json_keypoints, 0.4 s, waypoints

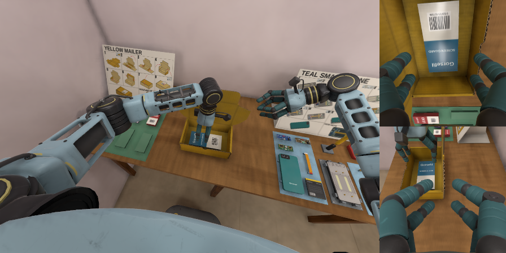R 555 -189 219, 1 82 -58, 100 -2 0, 25, tips 18 -21 131, 19 21 131, -19 21 131, -19 -20 131. L 477 20 108, 1 -1 -100, -100 6 -1, 86, tips 18 51 131, 19 -52 131, -19 -51 131, -19 51 131. Base. Head 12 55. Camera 125 13 628, 56 12 -82, 21 -98 0
{"right": {"points": [553.7, -287.2, 288.3, 532.7, -188.8, 219.1, 577.9, -189.6, 219.1], "thumb": [18.4, -20.7, 130.9], "index": [18.6, 20.7, 131.1], "middle": [-18.6, 20.6, 130.9], "ring": [-18.6, -20.5, 130.8]}, "left": {"points": [476.0, 21.2, 227.8, 423.9, 23.7, 107.4, 529.9, 17.3, 108.3], "thumb": [18.2, 50.8, 130.9], "index": [18.6, -51.6, 131.0], "middle": [-18.6, -51.2, 131.1], "ring": [-18.6, 51.4, 131.1]}, "base": [0.0, 0.0, 0.000], "head": [0.209, 0.959]}

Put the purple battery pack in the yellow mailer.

{"right": {"points": [553.7, -286.6, 288.4, 532.4, -188.2, 219.2, 578.1, -188.9, 219.2], "thumb": [18.4, -20.9, 130.8], "index": [18.6, 21.1, 131.2], "middle": [-18.6, 21.0, 131.0], "ring": [-18.6, -20.8, 130.9]}, "left": {"points": [472.8, 126.3, 245.7, 428.7, 155.8, 125.7, 516.6, 96.4, 125.8], "thumb": [18.6, 51.2, 130.9], "index": [18.6, -51.7, 131.0], "middle": [-18.6, -51.3, 131.1], "ring": [-18.6, 52.0, 131.0]}, "base": [-0.1, 0.0, 0.000]}
